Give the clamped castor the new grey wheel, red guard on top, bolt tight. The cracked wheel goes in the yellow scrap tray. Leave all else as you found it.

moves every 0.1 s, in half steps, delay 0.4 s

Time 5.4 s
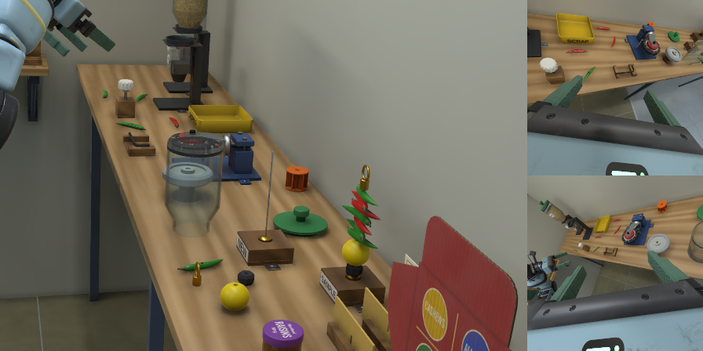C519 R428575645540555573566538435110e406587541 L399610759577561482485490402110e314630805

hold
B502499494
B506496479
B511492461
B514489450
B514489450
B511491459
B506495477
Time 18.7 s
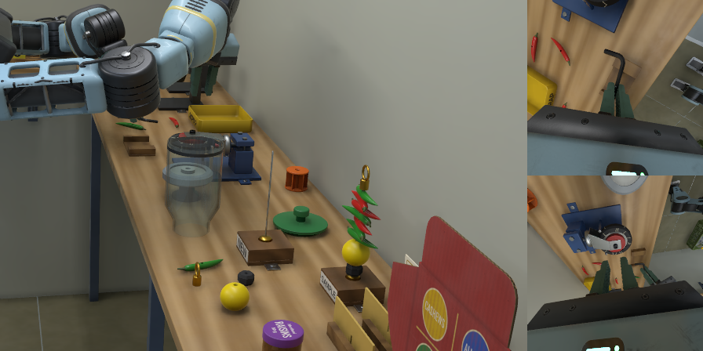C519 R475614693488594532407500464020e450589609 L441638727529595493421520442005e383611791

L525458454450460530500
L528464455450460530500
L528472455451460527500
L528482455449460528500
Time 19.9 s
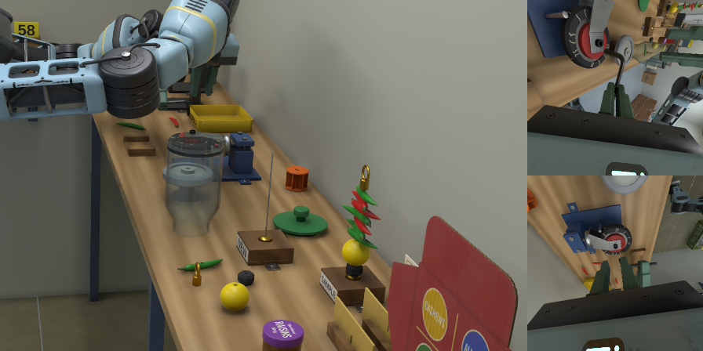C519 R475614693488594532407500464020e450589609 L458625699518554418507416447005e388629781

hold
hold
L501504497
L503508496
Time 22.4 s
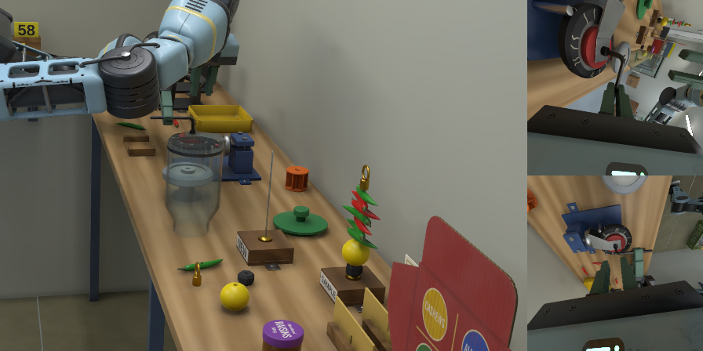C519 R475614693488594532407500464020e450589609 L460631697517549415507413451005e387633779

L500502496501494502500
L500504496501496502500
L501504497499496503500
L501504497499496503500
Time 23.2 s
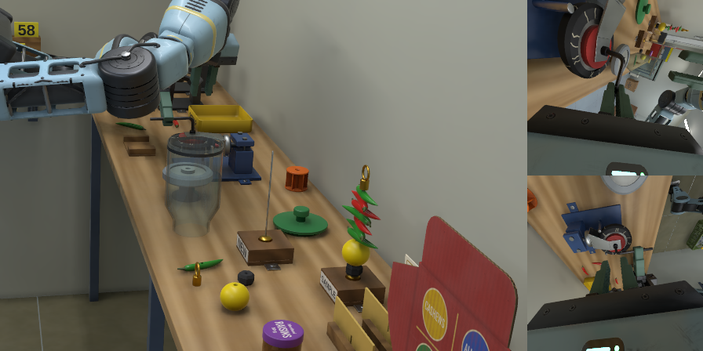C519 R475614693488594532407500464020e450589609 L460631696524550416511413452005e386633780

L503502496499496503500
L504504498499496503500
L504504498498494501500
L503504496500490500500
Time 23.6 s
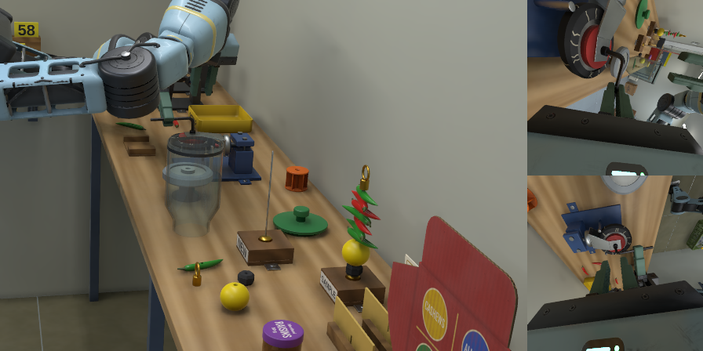C519 R475614693488594532407500464020e450589609 L461631695528550418514413452005e386633780

L502504499501494502500
L497504504501504502500
L496504505501510502500
L496502505501514502500
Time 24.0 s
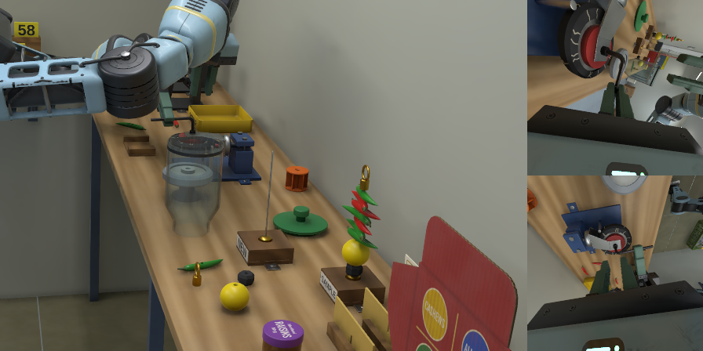C519 R475614693488594532407500464020e450589609 L461631695532549419516413453005e385634781

L497502504499512503500
hold
hold
hold
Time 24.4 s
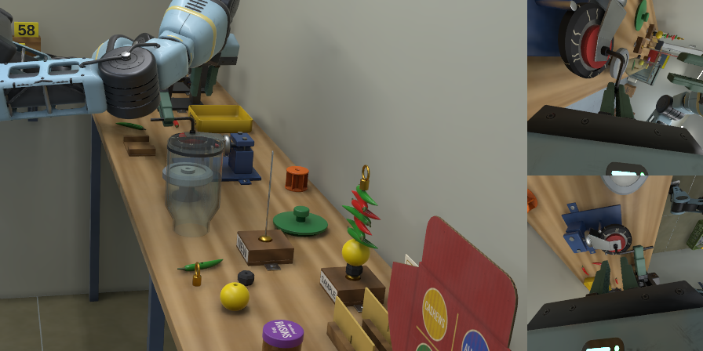C519 R475614693488594532407500464020e450589609 L460631695527550417513413452005e386633780

L503504494501488502500
L507504487501474502500
L509502488499470503500
R500502500 L508502486499470503500
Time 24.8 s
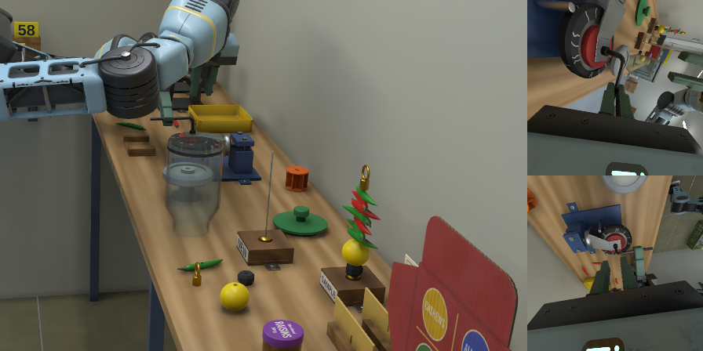C519 R475614693488594532407500464020e450589609 L460631695526550417513413452005e386633780

L511504483499468503500
L512506480498468501500
L515504478497468504500
L515504478496470505500
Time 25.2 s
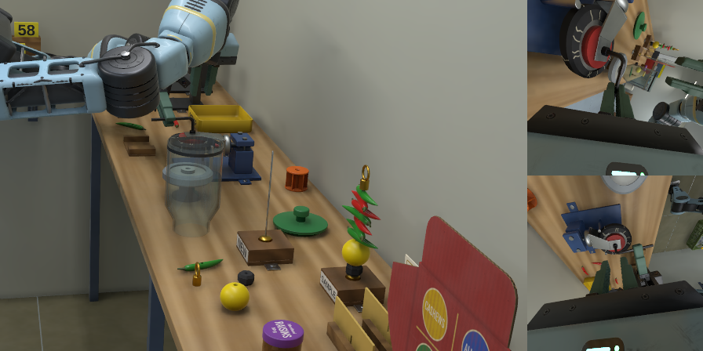C519 R475614693488594532407500464020e450589609 L461630694541550424521414455006e384633782

L516504480497472504500
L516504480497474504500
L517504481496474505500
L516504484495476503500
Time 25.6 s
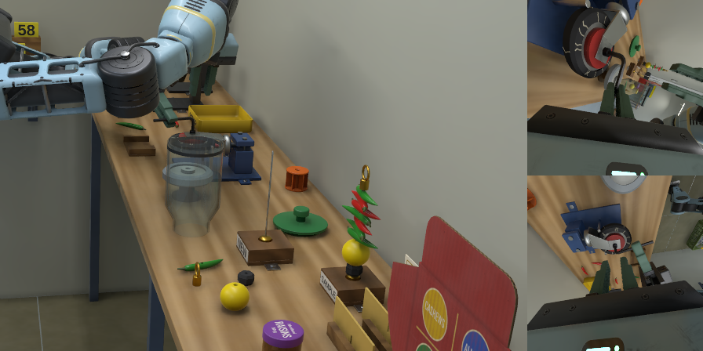C519 R475614693488594532407500464020e450589609 L463630692558550435531413461006e384634781

L516506487496478502500
L512506489499482503500
L508504493499490503500
hold
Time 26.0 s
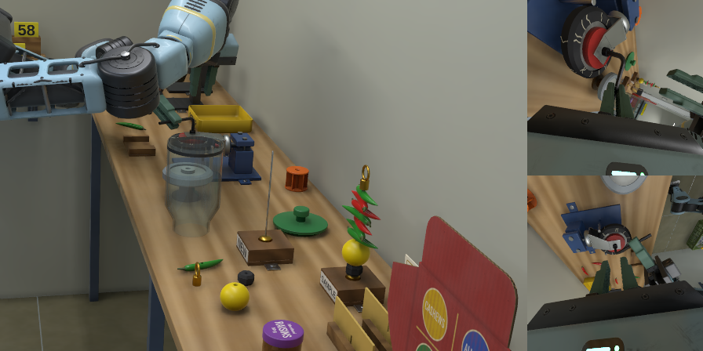C519 R475614693488594532407500464020e450589609 L466630690570550448538413468005e388637776

L501504497
L501504497498500501500
hold
hold
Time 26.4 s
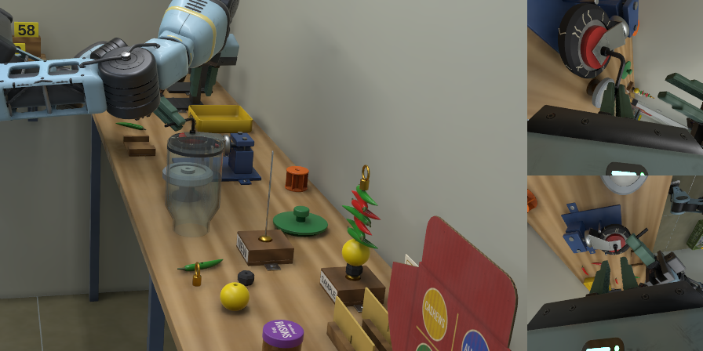C519 R475614693488594532407500464020e450589609 L467630689574550454541413472005e390638772

L500502500498504501500
L498502501500506500500
L498500501502504499500
L500500500504502498500
L500496500
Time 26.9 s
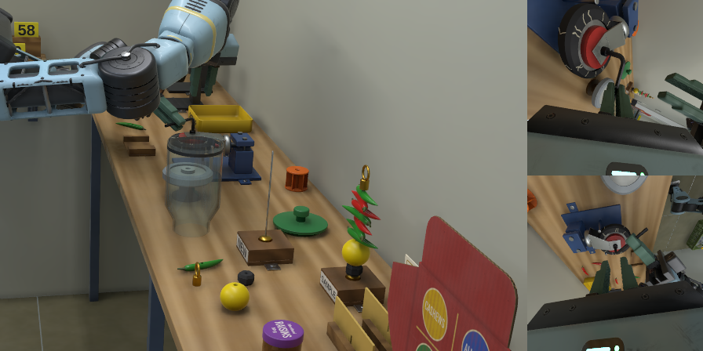C519 R475614693488594532407500464020e450589609 L467630689574549455541413472005e389638773

L500492500503500496500
L500488500503500496500
L500486500
L500486500
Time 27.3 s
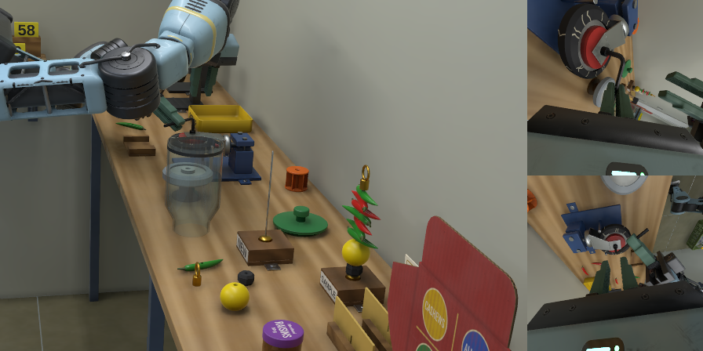C519 R475614693488594532407500464020e450589609 L467630689573549453539413470005e389638773

L500486500
L500490500
hold
hold
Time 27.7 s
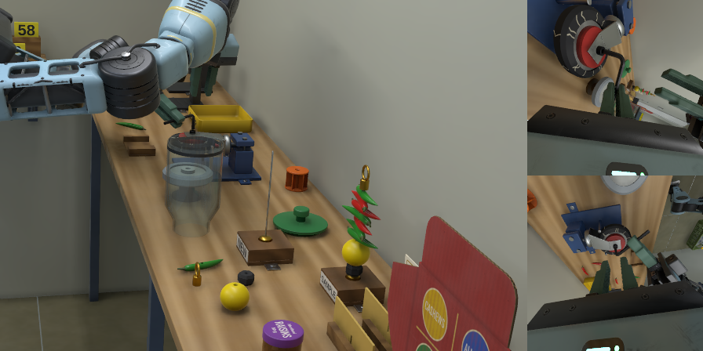C519 R475614693488594532407500464020e450589609 L467628689574549454538413469005e390637773

hold
L486488517517514498500
L472478536534530495500
L469484542540538494500
L471502539545540494500e482444546
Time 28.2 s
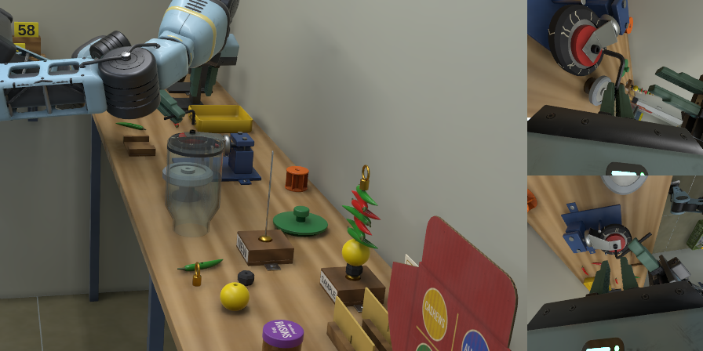C519 R475614693488594532407500464020e450589609 L467626689574549454538413469005e391636773

L471516539549544494500
L472524536551546493500
L473528538552546492500
L473526538552546492500
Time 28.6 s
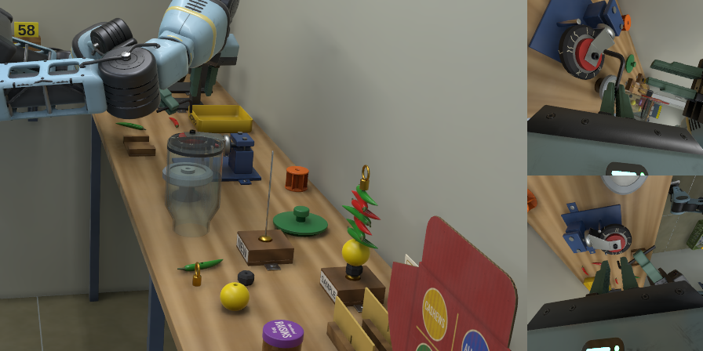C519 R475614693488594532407500464020e450589609 L462623696566558451525423441005e388624783

L472526540552548492500
R501502502497500499500 L472528540552548492500
R496520509491500496500 L475526541553548493500
R492540518483500494500 L476526543555548493500
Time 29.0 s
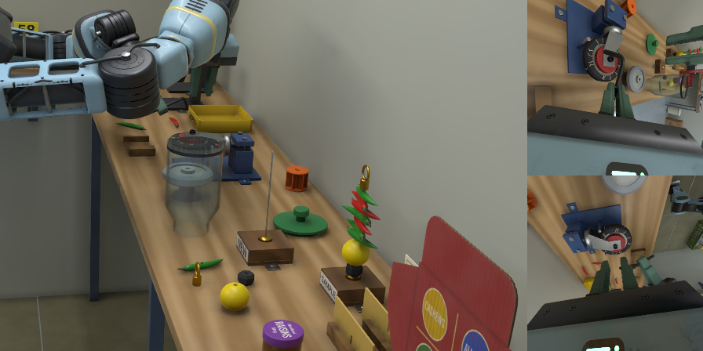C519 R475615693488594532407500464020e450589609 L455629706553574458491456411005e385616788

R490552524477500492500 L474526544552548492500
R491554525475502491500 L474528544552548492500e487476514
R491554525474502489500 L473530547554548491500
R490552524476500490500 L474534548552546492500
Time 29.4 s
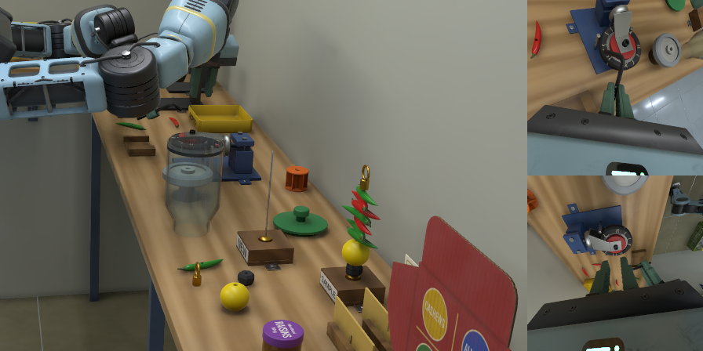C519 R474619695490596526407500464020e450589613 L449635715545585473456495411005e383611791

R490542519480500493500 L472540549551544493500
R494530515485500494500 L472542549549542494500
R498516508 L476546543542538493500
L478544535534530495500
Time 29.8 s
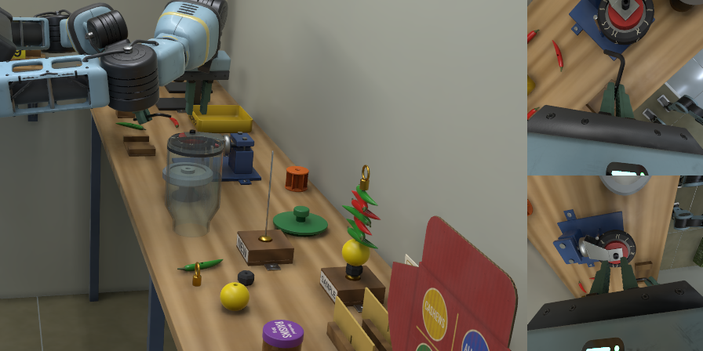C519 R472631700497600507407500464020e448590624 L444642725545589493428531438005e379607794

L488534520518516499500
R502500499500500500500 L497522506506506499500
L501510502
hold
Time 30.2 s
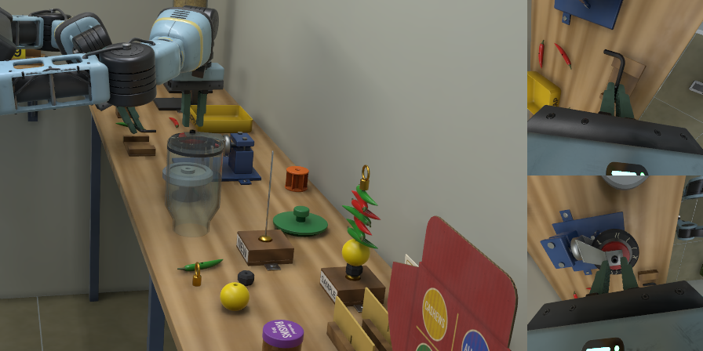C519 R471635702500600500407500464020e447590629 L439650734549587507418549469005e373608798

L500500500
hold
hold
L500504500
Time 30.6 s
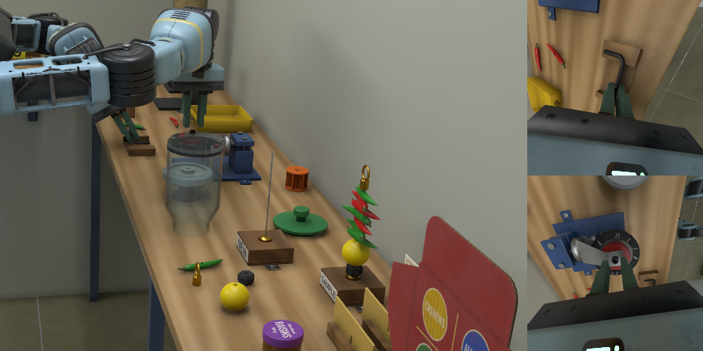C519 R471635702500600500407500464020e447590629 L438654736550586509417551476005e372610798

L500508500
L500508500
L499510498
L499510498
L500500500
hold
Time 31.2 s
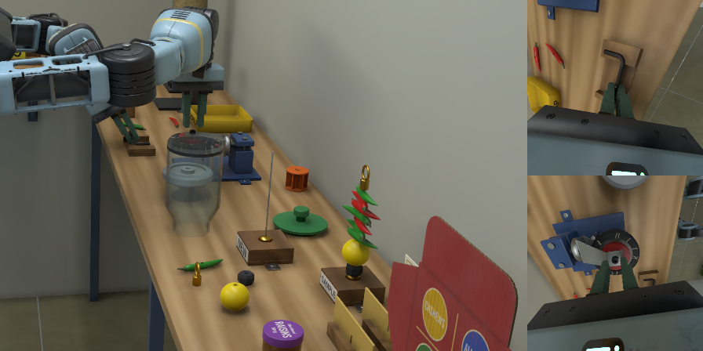C519 R471635702500600500407500464020e447590629 L438655736550586509417551476005e372610798

hold
hold
hold
hold
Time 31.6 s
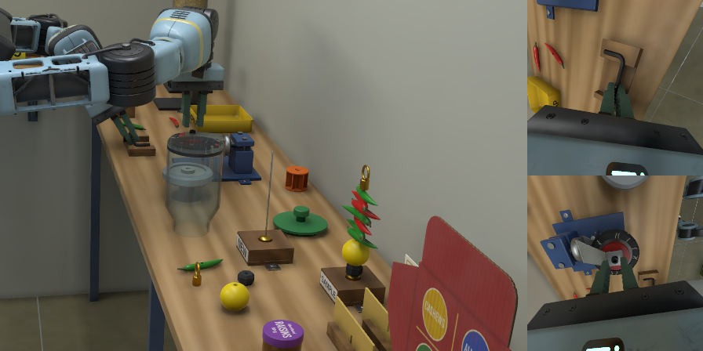C519 R472635702500600500407500464020e447590629 L438656736550586510417551476005e372611798

R500510500 L499500498500500500510
R499520498
R501520497
R502514499500500500490 L497504499499500503500
hold
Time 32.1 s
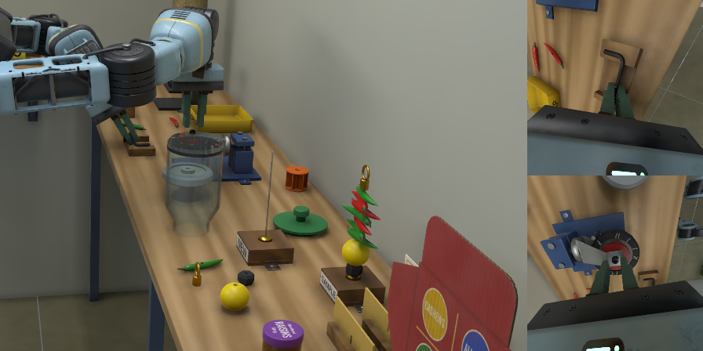C519 R471636702500600500407500464020e447591629 L438655736550586510417551476008e372610798

hold
R500502500500500500497
hold
hold
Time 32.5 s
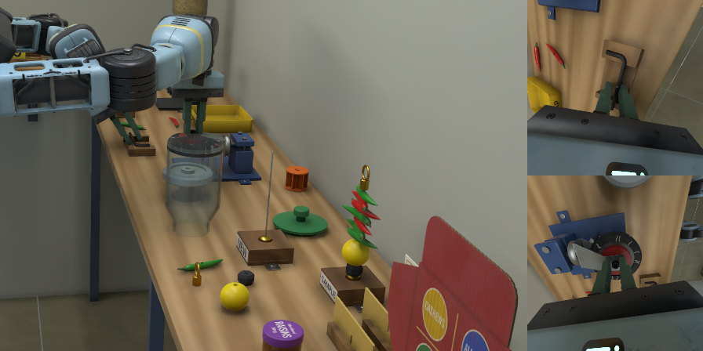C519 R472639702500600500407500464012e447592628 L438655736550586510417551476015e372610798

L495502498
L486484496498498501500
L479464495496496500510
L486454496491486496500
R500502500500492500500 L496458497484474495521
R500500500500456500500 L503464496478468494500
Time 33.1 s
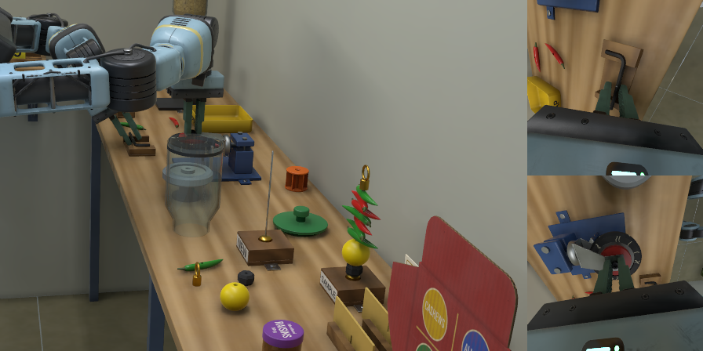C519 R472639702500600500407500464012e447592628 L437654735550586509417550475015e372610798

R500500500501416497500 L505468497475464491513
R498500501501396497500 L508468498473462492500
R498500501501392497500 L509466500472458490514
R498500501499394498500 L510466497472456490500
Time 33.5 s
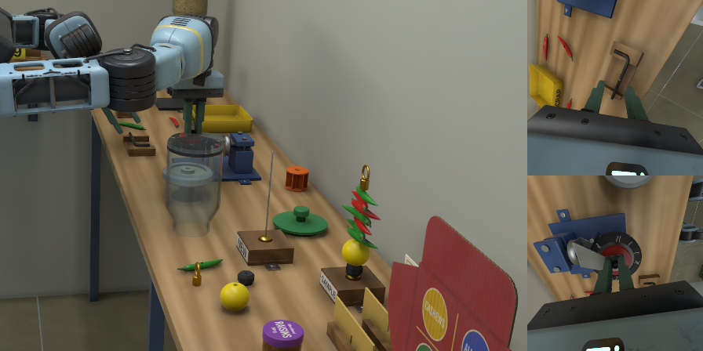C519 R472639702500600500417500444012e447592628 L435644735552585507427549453043e372607799

R498500501499394498500 L510468497471456489514e507494496
R497500499500392500500 L511466499471456489500
R499500498502390499500 L509464500469456490513
R499500498502394499500 L508466498470458491500
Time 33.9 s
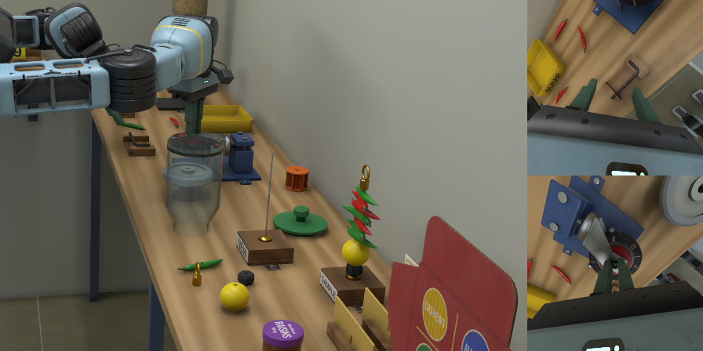C519 R472639702500600500483500402012e447593629 L437637734556583506450539423070e372608799

R499500498499392498500 L508466498472458490513
R499500498499392498500 L511466499472458490500
R499500498499394498500 L509468500472458490508
R498500496499392498500 L508474498477464492500
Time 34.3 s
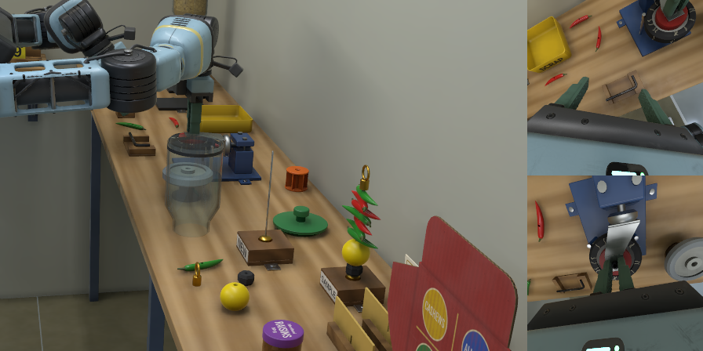C519 R472639702500600501560501420012e447593628 L439629734560580506481522404096e374607798

R500500496499392498500 L506480499483474494500
R501500497500394500500 L503488501491486496500
R501500497500394500500 L500496500
R501500497501392497500
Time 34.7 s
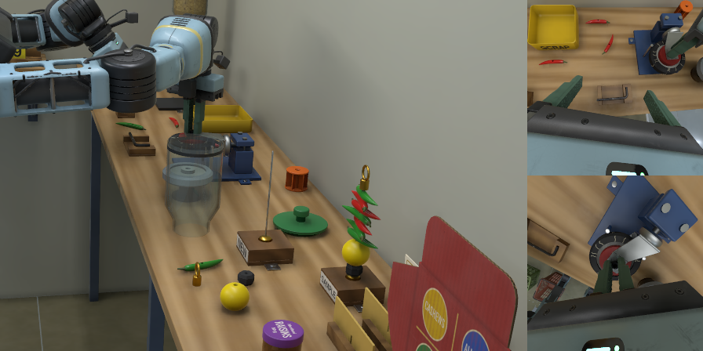C519 R471639702500600500598500479012e447593629 L441623734563578508508504400110e377607796

R501500497501392497500
R501500497499394498500
R503500496499392498500
R503500496501394497500
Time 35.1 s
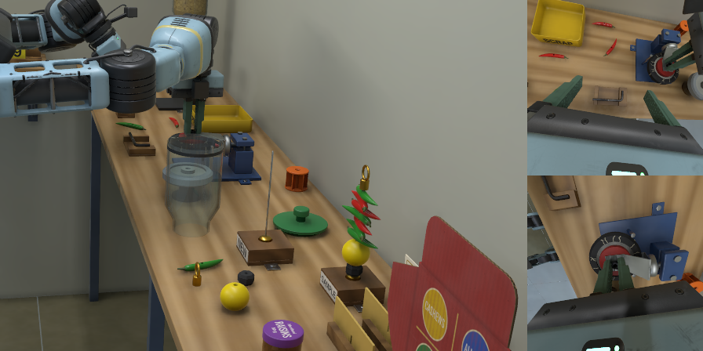C519 R471639702500600501577500564012e447593629 L441622734563577509514500401110e378607796

R504500498501394497500
R502500499501392497500
R502500499501392497500
R502500499501392497500
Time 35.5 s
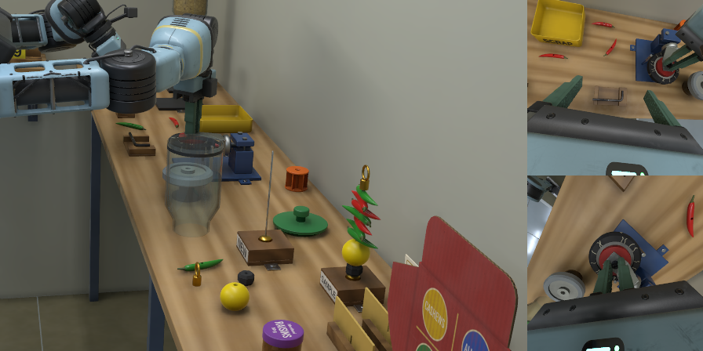C519 R471638702500600501507499600012e447593628 L441622734563577509514500401110e378607796

R502500499499400498500
R502500499499438498500
R502500499499478498500
hold
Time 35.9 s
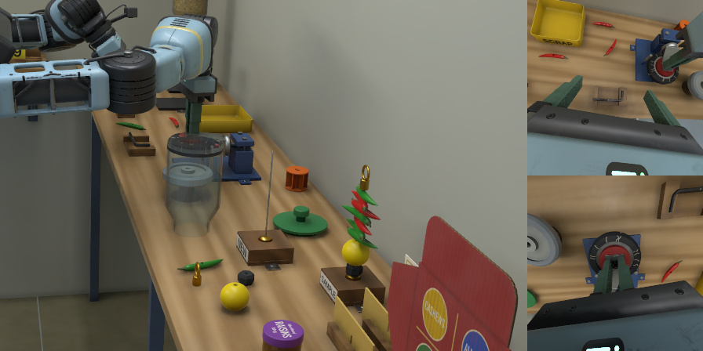C519 R471638702499600501432499574012e447593628 L441622734563577509514500401110e378607795

hold
R502500499500502500508
hold
hold
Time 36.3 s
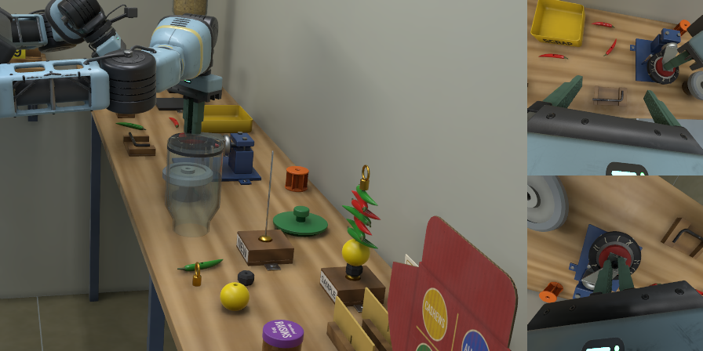C519 R471638702500600500420500560012e447593629 L441622734563577509514500401110e378607796

hold
hold
hold
R501500502500544500500
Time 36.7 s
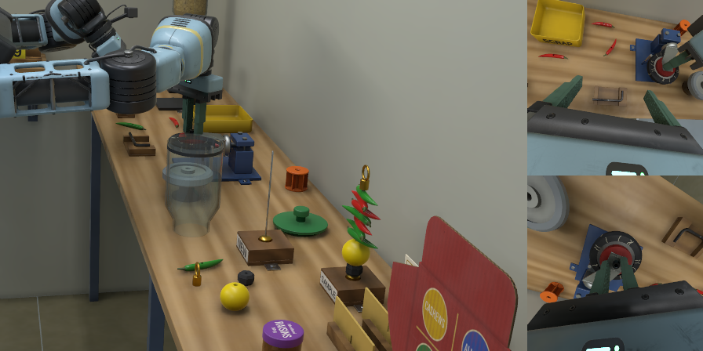C519 R472638702500600500420500560020e447593629 L441622734563577509514500401110e378607796

R501500502501590502500
R500500500501606502500
R499500498499608503500
R500500500499608503500
R498500501499608503500
R500500500498606501500
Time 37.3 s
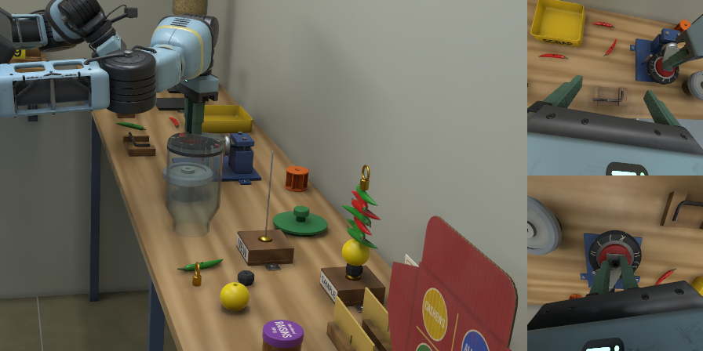C519 R472638702500600501471499596020e447593628 L441622734563577509514500401110e378607796

R500500500498608501500
R500500500501606502500
R500500500501608502500
R500500500499606503500
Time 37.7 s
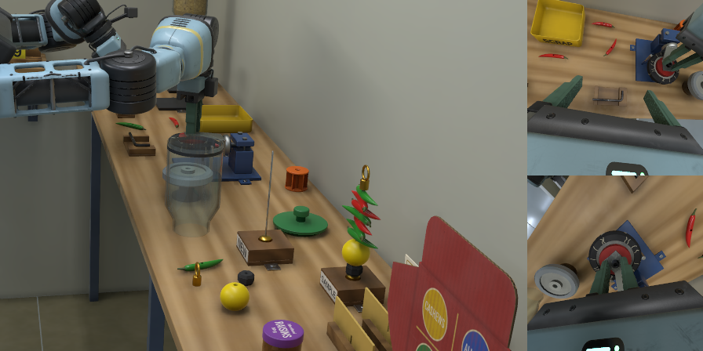C519 R471638702500600500541500591020e447593629 L441622734563577509514500401110e378607796

R500500500499608503500
R500500500498606501500e499492498
R500500500498608501500
R500500500501606502500
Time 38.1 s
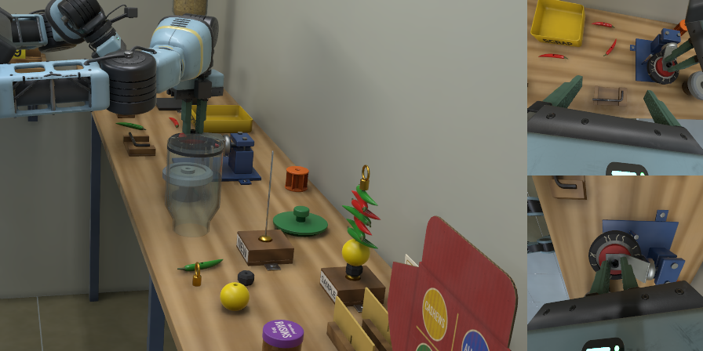C519 R471638702500600500594500533020e447593629 L441622734563577509514500401110e378607796

R500502500501608502500
R500500500499606503500
R500500500498606501500
R500500500498606501500
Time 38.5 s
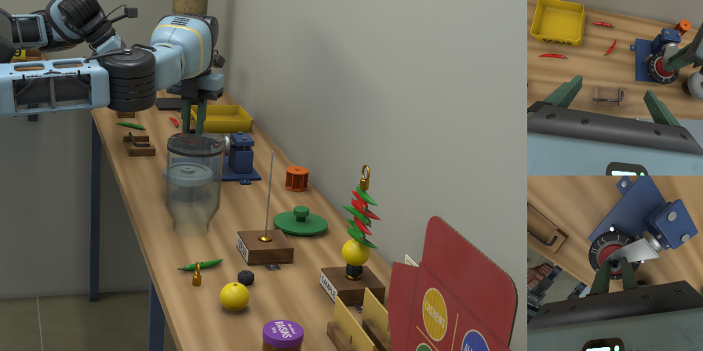C519 R471638702500600500589501454020e447592628 L441622734563577509514500401110e378607796

R500500500499608503500
R500500500499608503500
R500500500499608503500
R500500500498608501500
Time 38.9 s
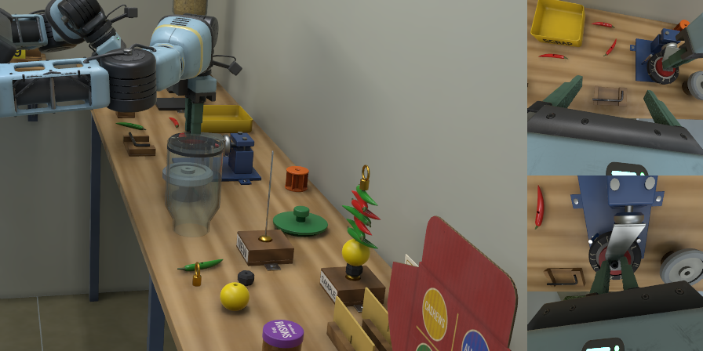C519 R471638702500600500519500402020e447592628 L441622734563577509514500401110e378607796

R500500500500606500500
R500500500501606502500
R500500500499600503500
R500500500499562503500
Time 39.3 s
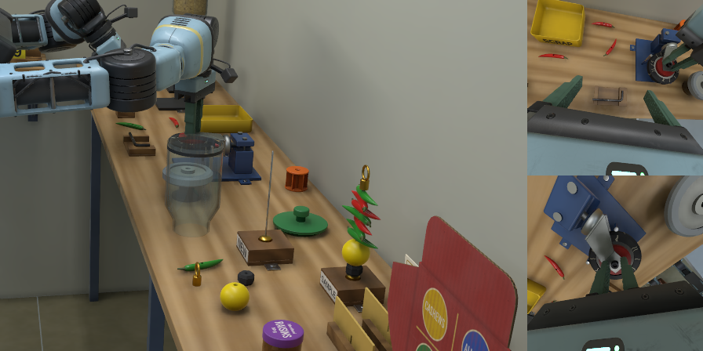C519 R471638702500600500442500419020e447592629 L441622734563577509514500401110e378607796

R500500500500522500500
hold
R500500500500500500490
hold
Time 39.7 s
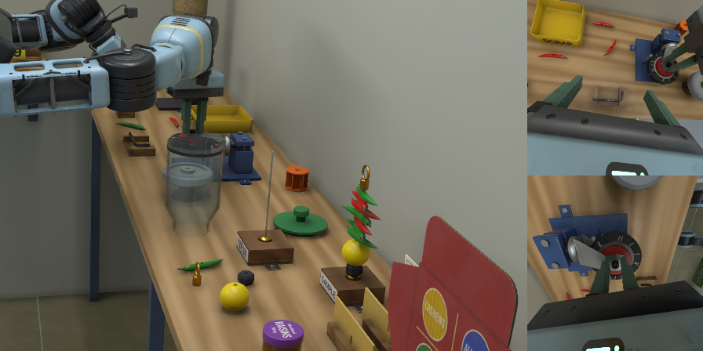C519 R472638702500600500407500464020e447592629 L441622734563577509514500401110e378607796

hold
R500500500500498500497
hold
R500500500500500500497
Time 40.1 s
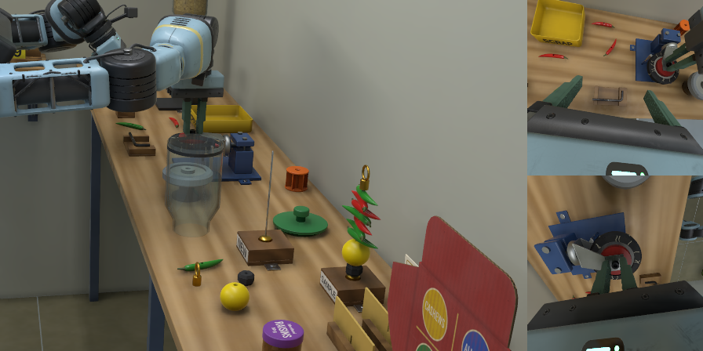C519 R472638702500600500406500465012e447592628 L441622734563577509514500401110e378607796

R500500500500494500500
R500500500500456500500
R500500500501414497500
R500500500501396497500
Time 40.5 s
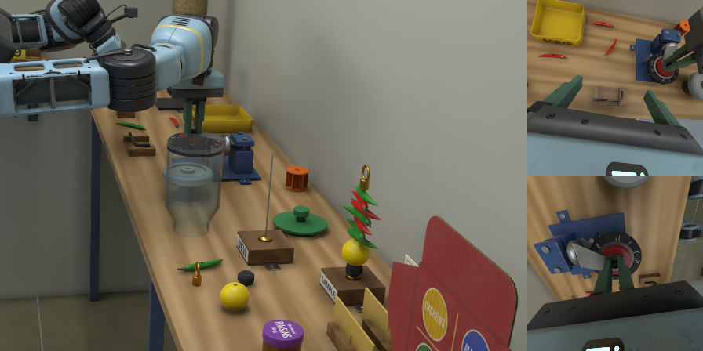C519 R472638702500600500407500464012e447592628 L441622734563577509514500401110e378607796

R500500500501394497500
R500500500501392497500
R500500500499394498500
R499500498499394498500
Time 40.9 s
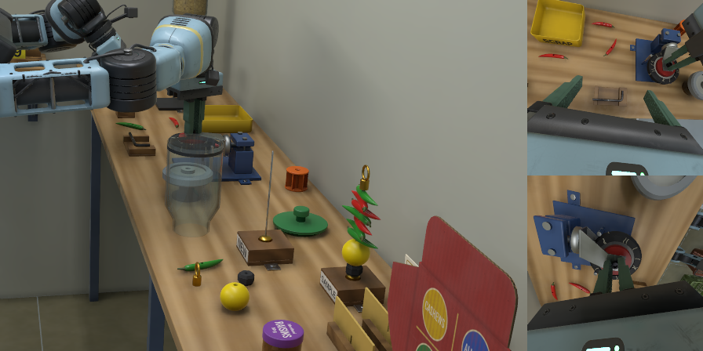C519 R472638702500600500438500422012e447593628 L441622734563577509514500401110e378607796

R499500498502392499500
R499500498502392499500
R499500498499392498500
R499500498499394498500
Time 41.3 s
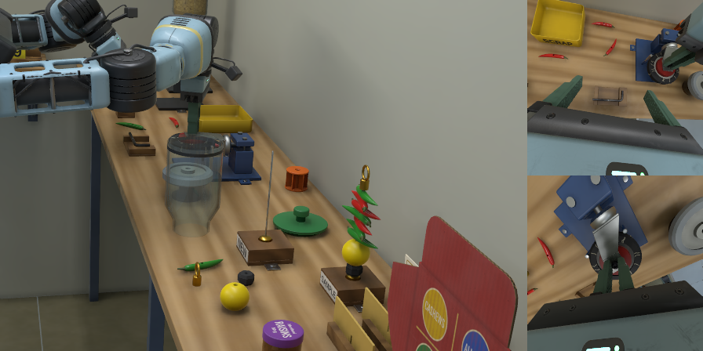C519 R472638702500600500514500401012e447593629 L441622734563577509514500401110e378607796

R499500498499394498500
R499500498501392497500
R501500497501392497500
R501500497500392500500
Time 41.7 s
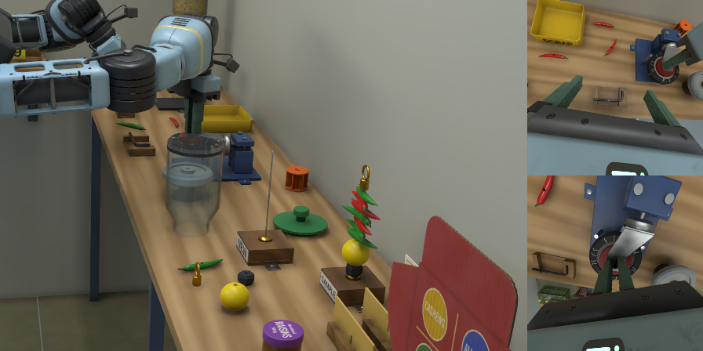C519 R471638702500600500586500450012e447593629 L441622734563577509514500401110e378607796

R501500497499392498500
R501500497501392497500
R501500497501394497500
R501500497499394498500
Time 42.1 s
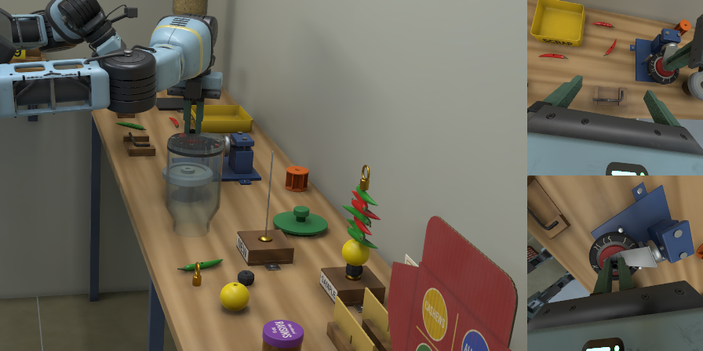C519 R471638702500600500596500529012e447593629 L441622734563577509514500401110e378607795

R501500497499394498500
R501500497499394498500
R502500499501392497500
R502500499501392497500
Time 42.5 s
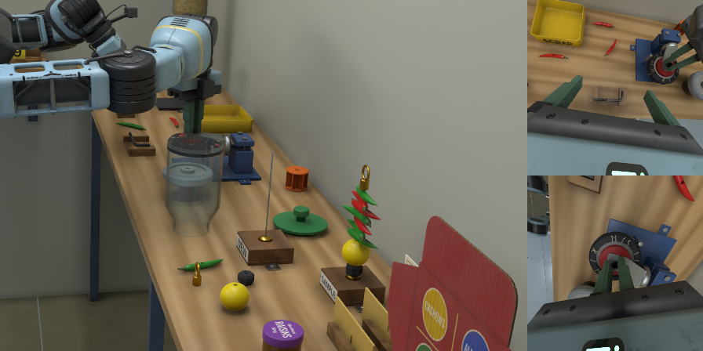C519 R471638702500600500545500589012e447593629 L441622734563577509514500401110e378607796

R502500499501392497500
R502500499499394498500
R502500499499400498500
R502500499501438497500
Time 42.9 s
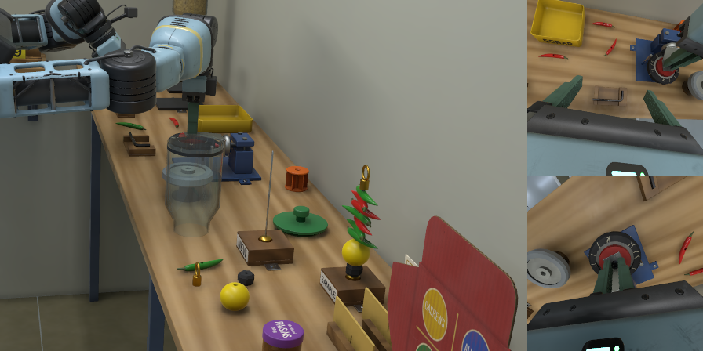C519 R471638702500600501466499594012e447593628 L441622734563577509514500401110e378607796

R502500499502478499500
hold
hold
R502500499500502500508
